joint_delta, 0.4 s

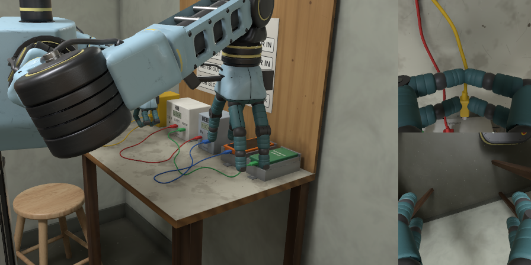R joints 150 86 -127 122 -74 107 128, 353 -352 284, 0 0 -100, 0 100 0, 112, tips 19 -66 131, 19 66 131, -19 66 131, -19 -66 131. L joints 71 94 -93 100 88 -70 -70, 358 504 41, -3 -1 -100, -23 97 -1, 0, tips 19 5 107, 19 -5 107, -19 -10 106, -19 10 106. Torso joints 671. Base. Camera 102 -947 520, 29 90 -32, 96 -29 2

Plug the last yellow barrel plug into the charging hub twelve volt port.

R501502501502500502501500 L496414512347525497488500t500489490i500517485m500515487r500485486 B500500500
